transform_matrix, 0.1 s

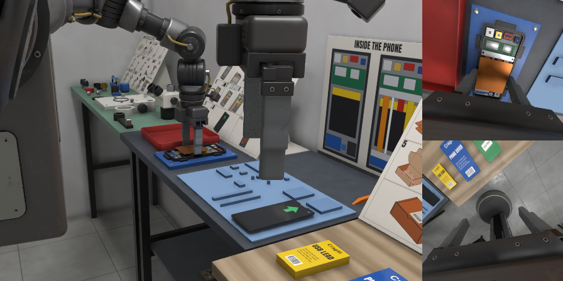R 318 -161 1061, 0 0 -100, -31 -95 0, 110. L 477 554 816, 0 0 -100, 12 -99 0, 65. Base. Camera 135 -508 1188, 34 89 -30, 94 -35 1
right matrix: 0.950 -0.312 -0.003 0.318 -0.312 -0.950 -0.003 -0.161 -0.002 0.003 -1.000 1.061; gripper: 0.110
left matrix: 0.992 0.125 -0.004 0.477 0.125 -0.992 -0.003 0.554 -0.004 0.002 -1.000 0.816; gripper: 0.065
base: 0.000 0.000 0.000

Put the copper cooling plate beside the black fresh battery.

right matrix: 0.950 -0.312 -0.003 0.318 -0.312 -0.950 -0.002 -0.161 -0.002 0.003 -1.000 1.061
left matrix: 0.992 0.125 -0.004 0.477 0.125 -0.992 -0.002 0.554 -0.004 0.002 -1.000 0.812; gripper: 0.063
